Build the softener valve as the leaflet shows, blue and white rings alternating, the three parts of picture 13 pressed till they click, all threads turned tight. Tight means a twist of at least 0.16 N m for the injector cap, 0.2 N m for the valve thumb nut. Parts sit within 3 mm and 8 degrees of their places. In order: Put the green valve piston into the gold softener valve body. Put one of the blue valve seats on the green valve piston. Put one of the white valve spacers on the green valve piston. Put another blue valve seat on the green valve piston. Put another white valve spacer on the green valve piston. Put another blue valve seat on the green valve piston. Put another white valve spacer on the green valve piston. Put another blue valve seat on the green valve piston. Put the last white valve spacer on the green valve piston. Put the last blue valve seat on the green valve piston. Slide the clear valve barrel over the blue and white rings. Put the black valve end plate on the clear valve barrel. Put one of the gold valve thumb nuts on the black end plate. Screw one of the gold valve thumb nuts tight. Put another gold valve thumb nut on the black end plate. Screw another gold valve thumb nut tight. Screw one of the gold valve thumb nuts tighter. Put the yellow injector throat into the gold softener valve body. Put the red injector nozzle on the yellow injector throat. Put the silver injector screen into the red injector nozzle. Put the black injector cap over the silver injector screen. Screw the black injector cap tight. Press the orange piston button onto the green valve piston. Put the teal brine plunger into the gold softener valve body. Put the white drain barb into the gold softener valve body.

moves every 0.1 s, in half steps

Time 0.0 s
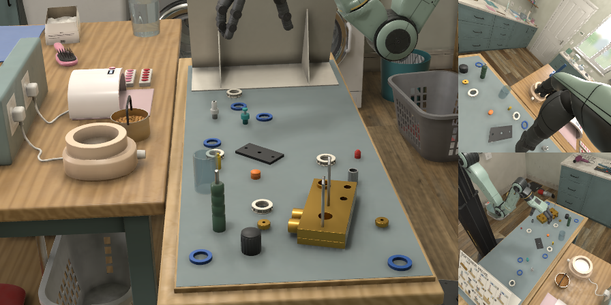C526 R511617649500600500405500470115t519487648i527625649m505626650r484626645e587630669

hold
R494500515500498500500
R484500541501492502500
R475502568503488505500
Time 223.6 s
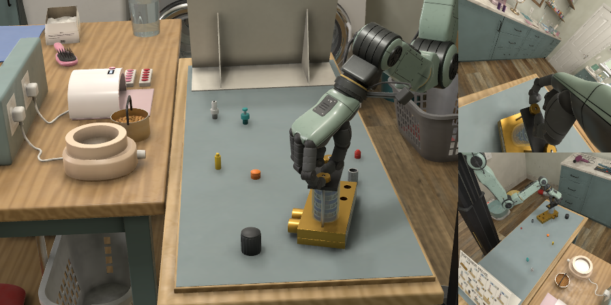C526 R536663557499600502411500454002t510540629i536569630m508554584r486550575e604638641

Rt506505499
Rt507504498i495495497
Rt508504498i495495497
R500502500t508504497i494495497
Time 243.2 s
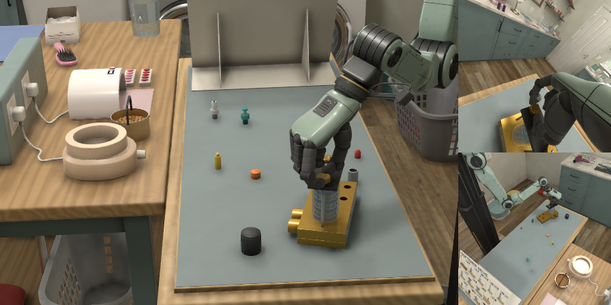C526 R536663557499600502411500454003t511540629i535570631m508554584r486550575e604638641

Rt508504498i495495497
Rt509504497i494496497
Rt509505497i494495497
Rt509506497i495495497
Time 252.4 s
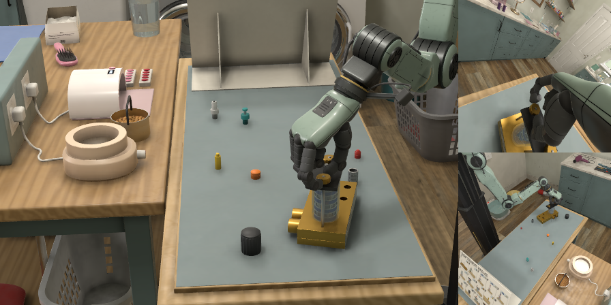C526 R536663557499600502411500454009t509536629i538574631m508554584r486550575e604638641

Rt503508499i497492498
Rt506509498i495491497
Rt506506499i495494498
Rt506505499
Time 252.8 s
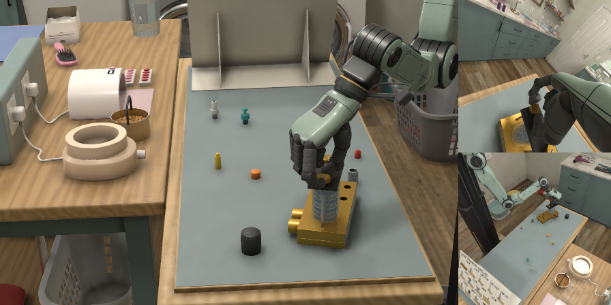C526 R536663557499600502411500454002t510540629i536569631m508554584r486550575e604638641

R500502500t507505498i495495497
Rt508504498i495495497
Rt509504497i494496497
Rt509505497i494495497
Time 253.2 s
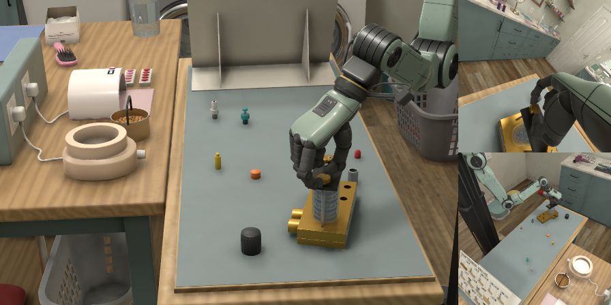C526 R536663557499600502411500454006t514537629i532572631m508554584r486550575e604638641

Rt509506497i494495497
Rt509506497
Ri497493497
Rt503499499i498500499
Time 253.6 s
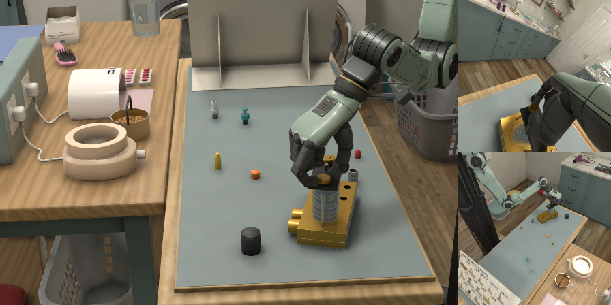C526 R535663557499600502411500454009t522536629i525574631m508554584r486550575e604638641

Rt501498499i499503499
Rt500497500i500504500
Rt497498500i503502500
Rt492500500i509500500
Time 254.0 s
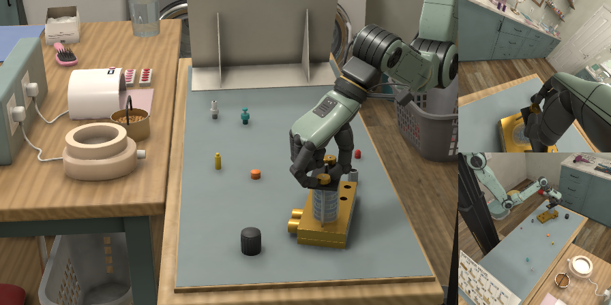C526 R536664557499600502411500454014t522533629i525578631m508554584r486550575e604638641

Rt487502500i512496500
Rt488504500i511495500
Rt494505500i505494500
Rt501507499i499493499
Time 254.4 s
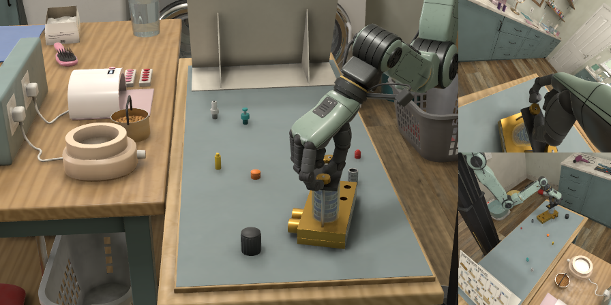C526 R536663557499600502411500454008t508536629i538573631m508554584r486550575e604638641

Rt505509498i495491497
Rt507507498i495493497
hold
Rt507505498i496495497
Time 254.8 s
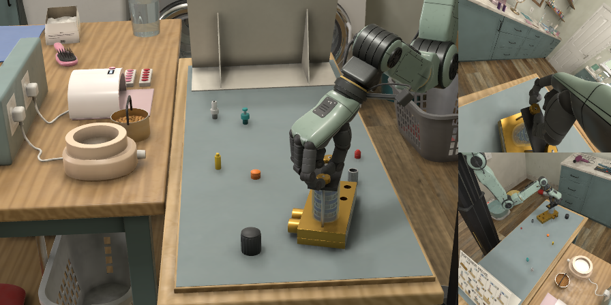C526 R536663557499600502411500454003t511540629i536569631m508554584r486550575e604638641

Rt507504498i495495497
Rt508504498i494496497
Rt509505497i494496497
Rt509506497i494495497
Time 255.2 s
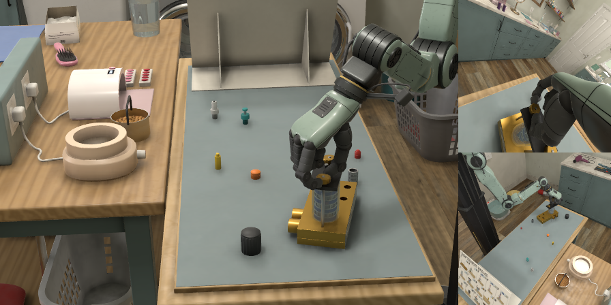C526 R536663557499600502411500454007t516537629i530572631m508554584r486550575e604638641

Rt508506497i495494497
Rt507506497
Rt504499499i498500499
Rt502498499i499502499
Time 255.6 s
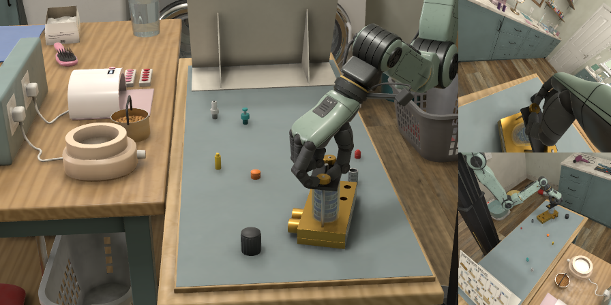C526 R536663557499600502411500454009t522536630i525574631m508554584r486550575e604638641

Rt501498499i499504499
Rt499498500i501503500
Rt494500500i506501500
Rt488501500i511498500
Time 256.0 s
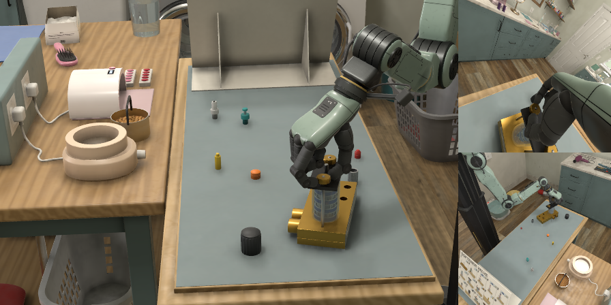C526 R536663557499600502411500454014t522533629i525578631m508554584r486550575e604638641

Rt487503500i513495500
Rt491504500i507494500
Rt498506499i501493499
Rt504509499i496492498
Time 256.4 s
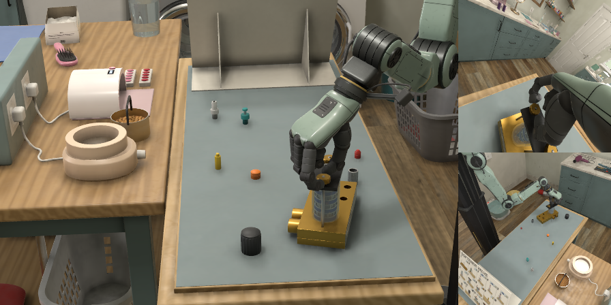C526 R536663557499600502411500454006t508537629i537571631m508554584r486550575e604638641

Rt506509498i495492497
Rt507506499
Rt507505498
Rt507504498i495495497
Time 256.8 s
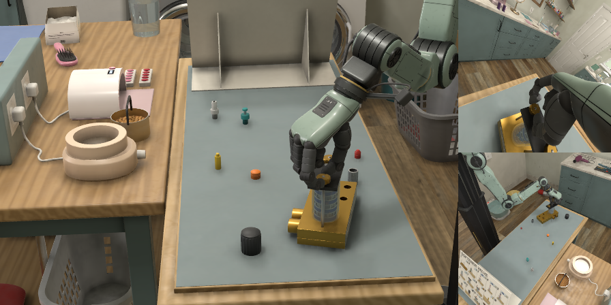C526 R535663557499600502411500454003t511539629i536570631m508554584r486550575e604638641

Rt508504497i494495497
Rt509505497i494495497
Rt509505497i494495497
Rt509506497i494494497
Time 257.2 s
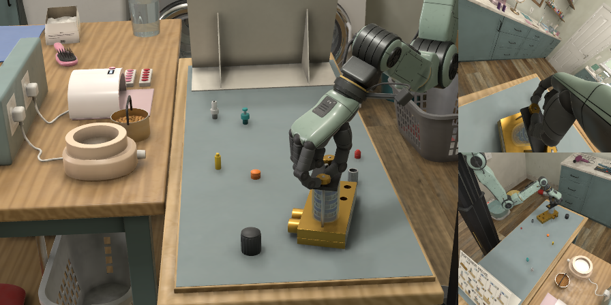C526 R535663557499600502411500454008t517537629i528574632m508554584r486550575e604638641

Rt508506497
Rt507506497i498493497
Rt503499499i499501499
Rt501498499i499504499
